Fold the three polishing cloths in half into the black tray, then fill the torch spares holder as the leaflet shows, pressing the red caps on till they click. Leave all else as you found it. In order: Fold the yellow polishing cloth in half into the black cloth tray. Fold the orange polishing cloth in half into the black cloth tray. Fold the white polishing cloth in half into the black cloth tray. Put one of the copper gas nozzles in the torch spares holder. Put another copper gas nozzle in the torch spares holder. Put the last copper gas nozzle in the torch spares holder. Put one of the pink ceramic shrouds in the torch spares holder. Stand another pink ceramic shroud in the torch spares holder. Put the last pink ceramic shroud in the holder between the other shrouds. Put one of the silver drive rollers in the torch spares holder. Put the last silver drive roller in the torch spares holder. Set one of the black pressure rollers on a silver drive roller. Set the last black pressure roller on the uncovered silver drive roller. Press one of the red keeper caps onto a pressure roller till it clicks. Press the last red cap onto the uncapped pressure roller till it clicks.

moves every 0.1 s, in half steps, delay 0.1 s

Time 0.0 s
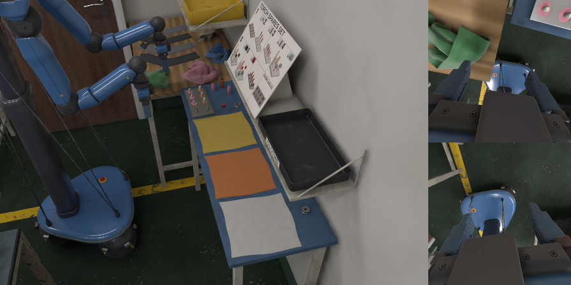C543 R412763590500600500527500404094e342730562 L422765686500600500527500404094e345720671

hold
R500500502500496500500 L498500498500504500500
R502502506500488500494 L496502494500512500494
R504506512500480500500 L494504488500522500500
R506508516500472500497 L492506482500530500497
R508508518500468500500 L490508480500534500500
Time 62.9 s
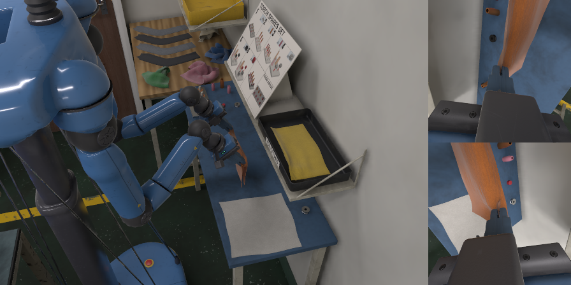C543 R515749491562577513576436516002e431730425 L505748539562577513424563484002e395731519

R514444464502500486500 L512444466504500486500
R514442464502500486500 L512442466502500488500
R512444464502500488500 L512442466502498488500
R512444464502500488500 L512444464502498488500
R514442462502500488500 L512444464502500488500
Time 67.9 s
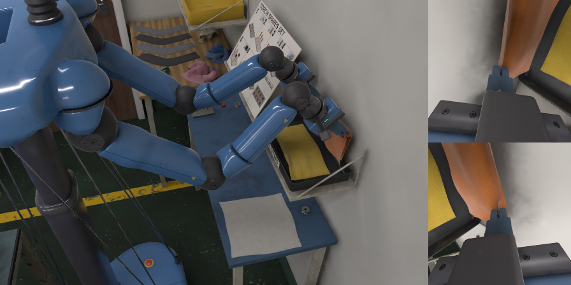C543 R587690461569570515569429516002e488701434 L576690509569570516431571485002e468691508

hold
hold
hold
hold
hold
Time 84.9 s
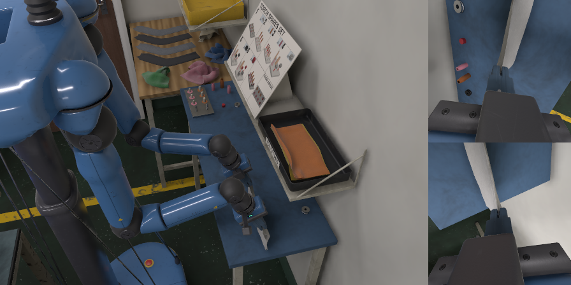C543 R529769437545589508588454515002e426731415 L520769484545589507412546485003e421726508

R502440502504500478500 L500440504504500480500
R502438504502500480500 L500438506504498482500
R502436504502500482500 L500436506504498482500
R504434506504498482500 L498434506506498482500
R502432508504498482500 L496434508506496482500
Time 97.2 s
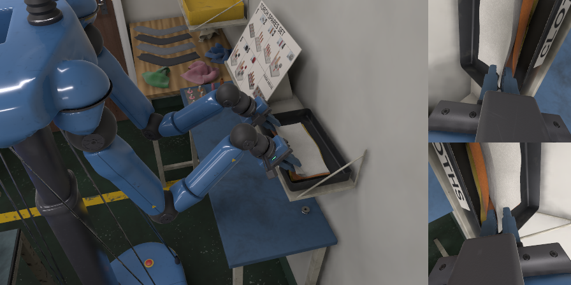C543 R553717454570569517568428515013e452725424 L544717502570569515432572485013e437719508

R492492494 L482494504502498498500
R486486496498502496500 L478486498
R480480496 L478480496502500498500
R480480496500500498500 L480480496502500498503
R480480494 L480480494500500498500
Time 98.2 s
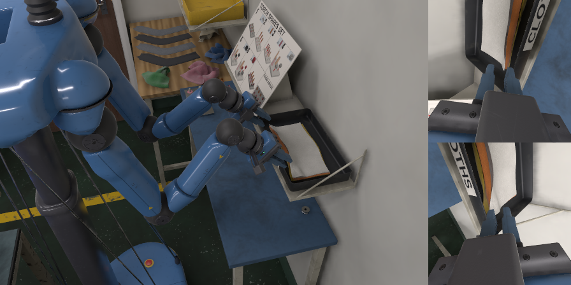C543 R545709451573567515565425515018e449727424 L534709501572567517434574485020e432721507

R476482494 L478484494
R478484494502500498507 L478484494500500500507
R478486494 L476484494
R476486494500500500504 L476486494502500498503
R480488496 L480488496
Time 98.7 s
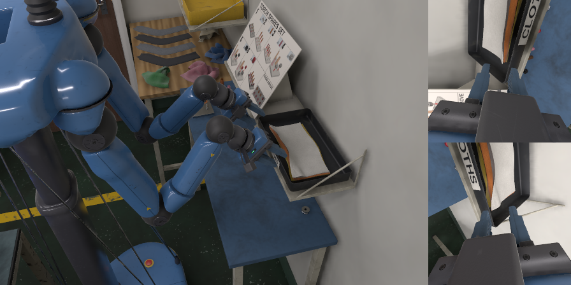C543 R539704450574566516564425514032e447727423 L528704499573566517435575485033e431722506

R488492498 L486492498
R494496498 L494496498
R498498500
L500500500
R500500500500500498500
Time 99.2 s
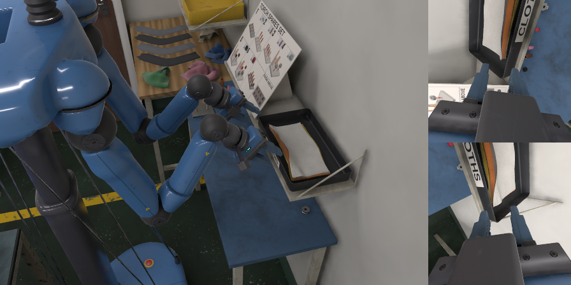C543 R535702449573566515564425515036e447727423 L524703498573566517436575486036e429722506

hold
hold
hold
L500498500
hold
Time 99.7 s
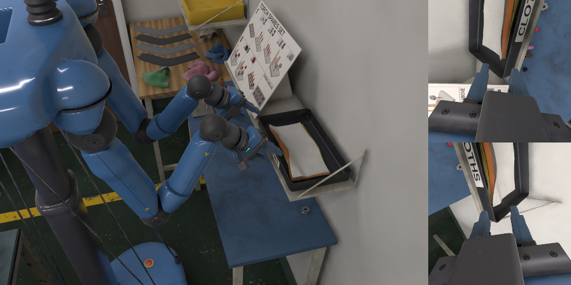C543 R535702449574565515564424515036e446727423 L524703498573566517436575486036e429722506

R502500498 L502498498
hold
hold
hold
R506500508500500504492 L508500500498500502491
R516500516500500508477 L520500500498500506477
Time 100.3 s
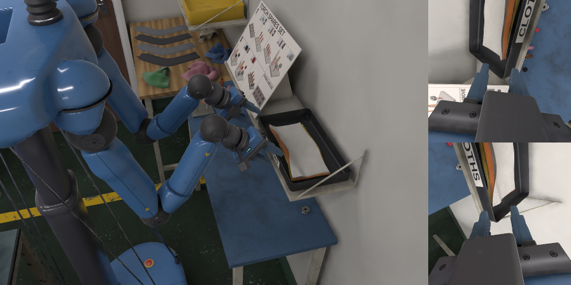C543 R536703449574565515564424515036e446727423 L525703498573566517436575486036e429722506

R526500524498500510500 L532502500498500510500
R532504530496498512470 L540504498496500514470
R534504532496498514500 L544504498496500514500
R534504530498500516473 L542504496496500514489
R532504530498500516500 L540504496496500514500
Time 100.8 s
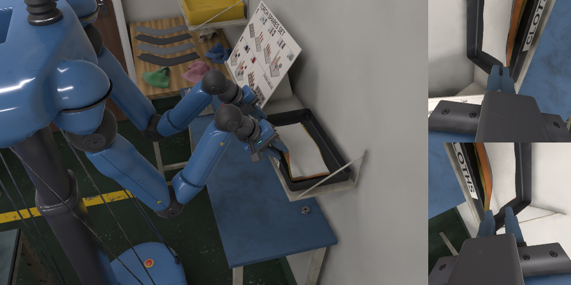C543 R543703455567573514571432517013e457723428 L533703497567573515429568484002e440716504

R532504528498500516500 L540504494496500514500
R534508528496500516500 L542508492496500516500
R536514530496500516500 L544512490496500516500
R534520528496500516500 L542520492496500516500
R530526522496500516500 L538526492496500516500
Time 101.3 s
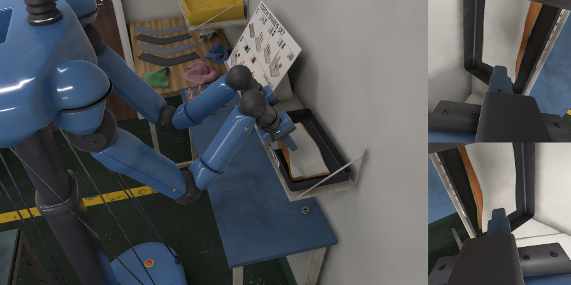C543 R553706463554583512581444518000e470715435 L545706495555583513419556481000e452707503

R520532514498500514500 L526532496496500514500
R510536508498500512500 L512534500496502512500
R504530502498498508500 L504530500496502508500
R500522500498498504500 L500522500498500504500
R496512498500500502500 L496512500
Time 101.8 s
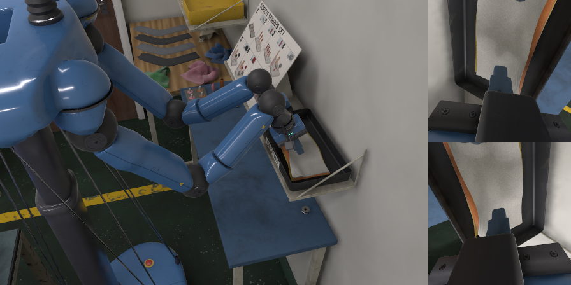C543 R558714467543590510587455520000e475712437 L552714495544589510413545480000e458701504

R494504498 L492504498
R490502496 L490502496
R488504496 L488504496
R486504498 L486504498
R486504498 L486506498
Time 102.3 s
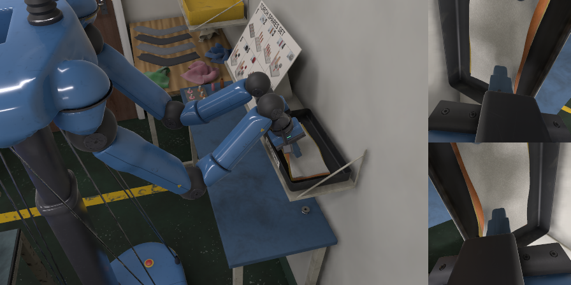C543 R556717466543590510588456520000e473713436 L550717494543590510413544480000e456703504

R488504498 L488506498
R488506498 L488504498
R486506496 L488504496
R486506496 L486504496
R486504496 L486506496
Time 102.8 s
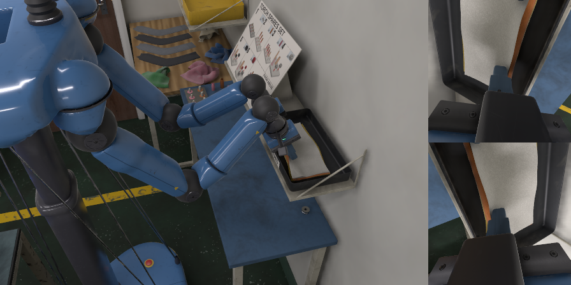C543 R553718466543590510588456520000e470715435 L546718493543590510413544480000e454706504

R486504498 L486506496
R488506498 L488506498
R492508498 L492508498500500502500
R496508498 L496508498
R498506500 L498506500
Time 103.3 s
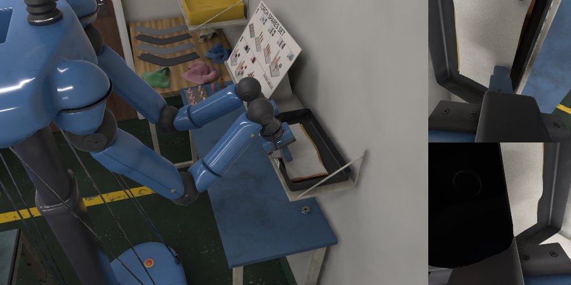C543 R549720465543590510588456520000e467717434 L543720493543590510412544480000e451708504

R500504500
L500500500
hold
hold
R500490500 L500488500
R498478500500500498500 L500478500500500498500
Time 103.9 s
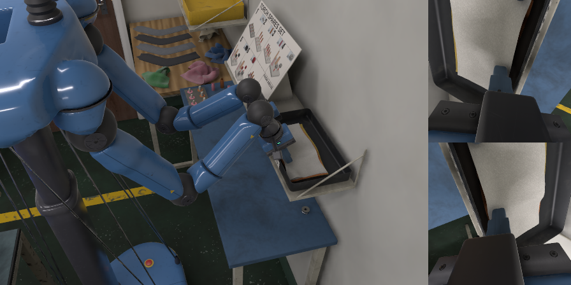C543 R549721465543590510588456520000e467717434 L543721493543590510412544480000e451708504

R498468500500500496500 L500468500502500494500
R498462498500500492510 L496462500502500492510
R492460494502500488506 L490460500502500488506
R486462488504500484509 L484462504504500484509
R480466482506500480500 L474466508506500480500
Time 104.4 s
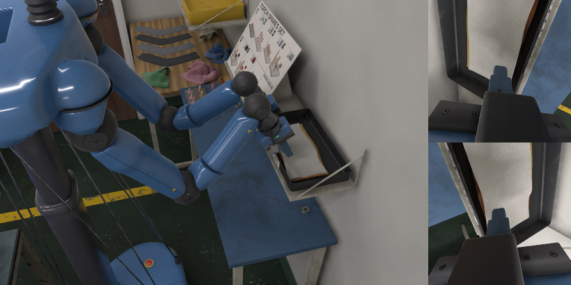C543 R549713464548587510585451519000e468717435 L542712493548587511415549481000e451708503

R476470476506500478503 L468470508506500478509
R474476476504500480500 L466478508506500480500
R474484478504502482506 L468484510504500482508
R474490478504500484500 L468488510504500484500
R474490476502500486508 L466490508504500486507
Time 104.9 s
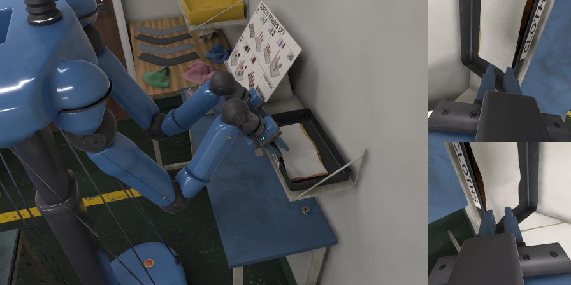C543 R542705459563576514574435516019e458722430 L534705495564576514426565483019e441715504

R472492476502500488500 L462494508504500488500
R470494476504500488503 L460494508502500488504
R474496478502500490500 L468496506502500490500
R482496486 L478498504
R492500494500500498500 L490500502
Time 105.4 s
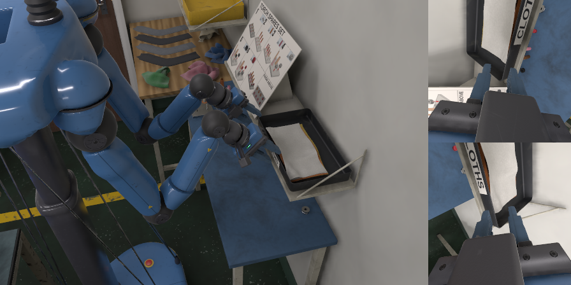C543 R535703452572568516566426515030e447727424 L524703497572567516434574485030e430722506

L500500502500500500500
hold
hold
R494508492504506502500 L494510498496496500500
R490520482510512504500 L486520494490490500500
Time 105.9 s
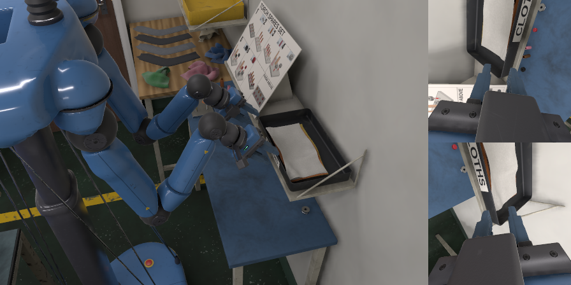C543 R534704452573567516565426515030e446727424 L524703498573567516435574485030e429722506

R486532470514518506500 L478532492486482500500
R484540464518524508500 L476542490482478500500
R484544460518526510500 L476546488480478500500
R486546462518526510500 L478546488480478502500
R488546464518526508500 L482546490480476502500
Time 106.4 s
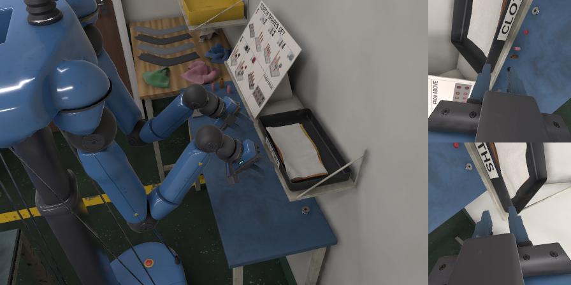C543 R530713444571570512571430493030e436730419 L518713496570569518439571465030e422725507

R490544464518526508503 L484544492480476502500
R494544464520526510500 L486544492480476502500
R498544466520526510500 L488544492478476500500
R502542468518526508500 L492544492478478500500
R504542468518526508500 L498542492480478502500
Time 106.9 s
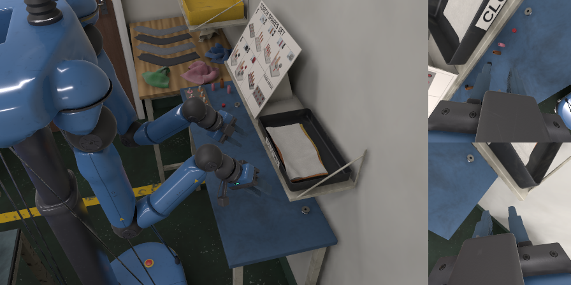C543 R528725434567573508570440462032e426731416 L514725493564574519449560439030e416727508

R506542468518526510500 L500542492480478502500
R506542470518526510500 L500542492480478500500
R508540470518526508500 L500542492480476500500
R508540470518526508500 L502540492480476502500
R508540470518526510500 L502538492480478502500
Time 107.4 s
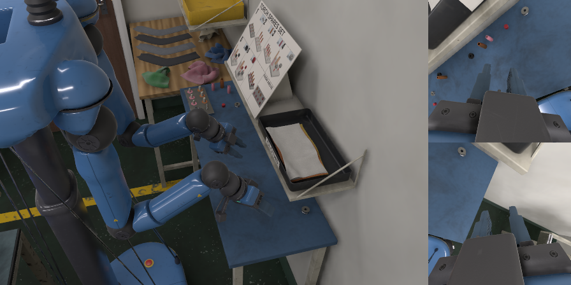C543 R530737425563578505562454436033e423731415 L514737491559578518464546419030e414728509

R510540472520526510500 L504538492478478500500
R510538472520526508500 L504540492478476500500
R510538472518526508500 L506540490480476502500
R512538472518526508500 L506538490480478502500
R514538472518526510500 L508538490480478500500
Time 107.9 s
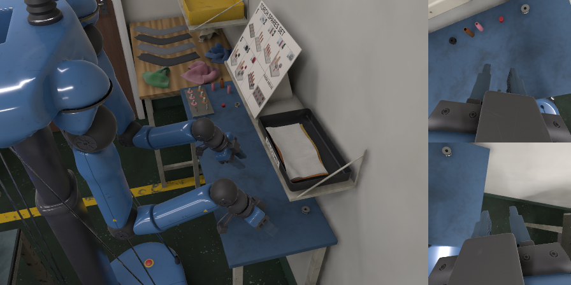C543 R532748417557582505546473416033e425731415 L515748489554583515484528405030e414728509

R516538474518526510500 L510538490480478500500
R518538474518526508500 L510536490480478500500
R520538474518526508500 L512536490480476502500
R522534476518524508500 L514534490480478502500
R518526482514518506500 L512526494484484500500
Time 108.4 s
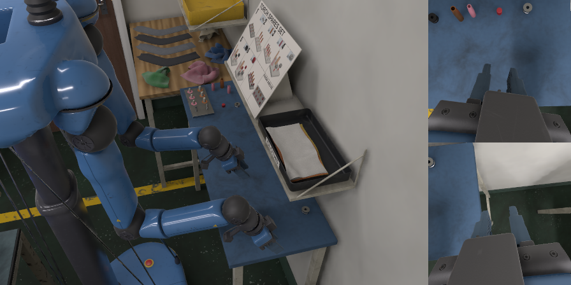C543 R537759410552585506524492403033e430730414 L518759486550586510505509401030e416727509

R510516490508512504500 L508516496490488500500
R504506496504506502500 L502506498
R500500498
L498500500
hold
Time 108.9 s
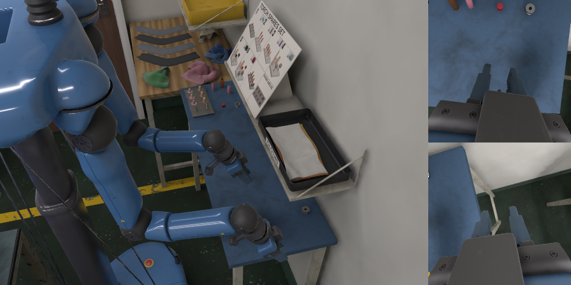C543 R540763407550587508515500401033e433730413 L520763485549587508515501401030e417727509

L500500500498500500500
hold
R500504500 L500504500
R500514500e500514500 L500514500e500516500
R498530500e502532500 L500530500e500532500
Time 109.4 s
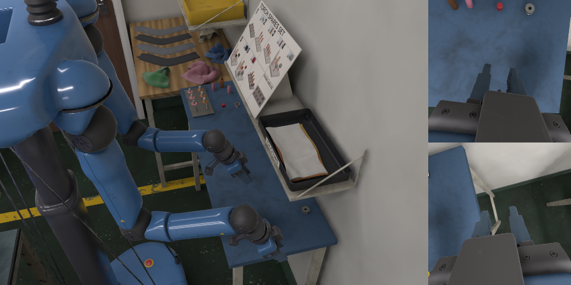C543 R540763407550587508515500401033e433730413 L520764485549587507515500401030e417727509

R500544500e500542500 L500542500e498542500
R500552500e498542500 L500550500e498542500
R500546500e500540500 L500548500e498542500
R500540500e500540500 L500542500e498540500
R500536500e502540500 L500536500e500540500
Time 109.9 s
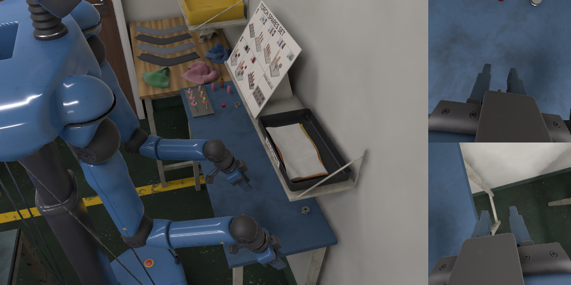C543 R540775407549587508515500401033e433740414 L520775485549587507515500401030e417737509

R500540500e500540500 L498538500e500542500
R500538500e500540500 L500540500e500542500
R500538500e500540500 L500538500e500540500
R500530500e502540500 L500528500e500540500
R500514500e504528500 L500516500e500528500
